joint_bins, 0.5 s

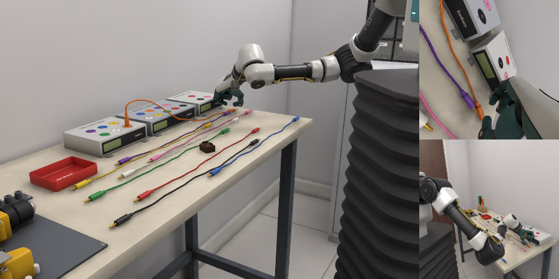R joints -5 43 98 -1 -77 36, 367 -569 23, -28 -38 -88, 82 -57 -1, 11, tips 17 29 107, 17 66 108, 7 44 74, -10 41 66, -21 39 60. Torso joints 362. Base. Camera 599 807 390, -11 -94 -33, -99 12 -1

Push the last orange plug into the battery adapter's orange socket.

139 112 114 115 134 120 29 128 128 128 128 128 128 128 128 128 128 128 128 128 128 128 128 128 128 128
